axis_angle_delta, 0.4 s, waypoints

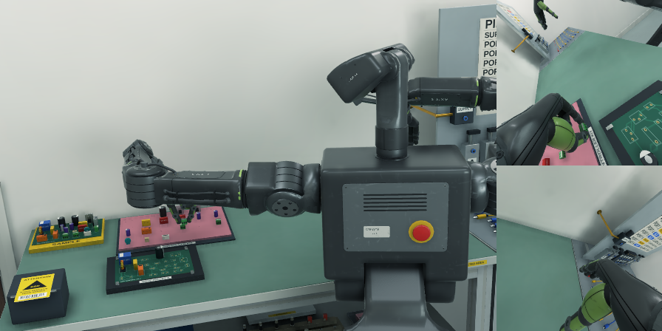R 458 -37 1054, 0 0 -100, 97 -26 0, 96, tips 15 -12 123, 21 106 124, 4 106 125, -13 107 122, -28 104 102. L 347 547 910, 0 0 -100, -33 94 0, 4, tips 15 -32 125, 16 -59 126, 7 -44 69, -10 -40 61, -22 -39 56. Base. Camera -1204 84 1559, 94 16 -30, 15 -99 -7

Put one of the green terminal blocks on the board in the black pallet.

right position: 0.0 -0.1 0.0; rotation: 0.85 -0.05 -0.53 0.1
left position: -16.2 1.2 -0.6; rotation: -0.27 -0.08 0.96 1.1; gripper: 0.0; thumb: 0.1 -0.5 -0.1; index: 0.1 0.5 -0.1; middle: 0.0 0.0 0.0; ring: 0.0 0.0 0.0; little: 0.1 0.1 0.1
base: 0.0 0.0 -0.1
